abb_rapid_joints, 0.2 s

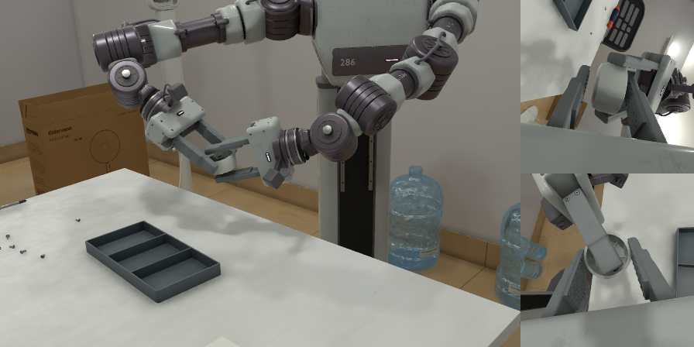R joints 55 74 -47 92 -62 33 -122, 520 -339 147, 33 74 -58, 86 -50 -15, 54. L joints 73 -21 -70 29 -48 36 -51, 513 -360 139, -23 -94 -25, 2 -26 97, 46. Torso joints 620. Camera 1524 -270 488, -94 0 -34, 1 100 -4
T_ROB_R: MoveAbsJ [55.0,74.5,-47.0,91.9,-62.0,32.7,-122.4], vmax, fine, tool0;
T_ROB_R: g_MoveTo 53.6;
T_ROB_L: MoveAbsJ [72.6,-20.8,-70.5,28.6,-47.7,36.1,-51.1], vmax, fine, tool0;
T_ROB_L: g_MoveTo 45.6;
Set_torso [620.3];

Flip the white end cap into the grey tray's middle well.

T_ROB_R: MoveAbsJ [55.1,74.5,-47.0,91.9,-62.1,32.7,-122.3], vmax, fine, tool0;
T_ROB_R: g_MoveTo 43.9;
T_ROB_L: MoveAbsJ [73.0,-21.9,-73.6,27.6,-44.4,37.9,-48.3], vmax, fine, tool0;
